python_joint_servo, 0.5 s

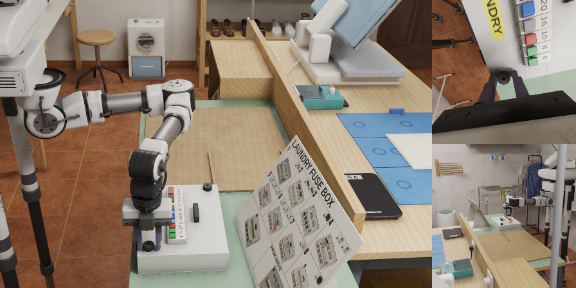R joints -13 94 88 122 86 90 163, 516 -308 76, 1 0 -100, 100 -3 1, 33. Torso joints 651. Base. Camera 555 -1221 881, 11 86 -50, 99 -10 4
arm.servo_j([-0.223, 1.638, 1.531, 2.122, 1.500, 1.567, 2.842])
arm.gripper.move(0.033)
torso.move(0.651)
base.move(0.000, 0.000, 0.000)

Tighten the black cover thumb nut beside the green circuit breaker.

arm.servo_j([-0.226, 1.663, 1.542, 2.128, 1.486, 1.541, 1.867])
torso.move(0.653)
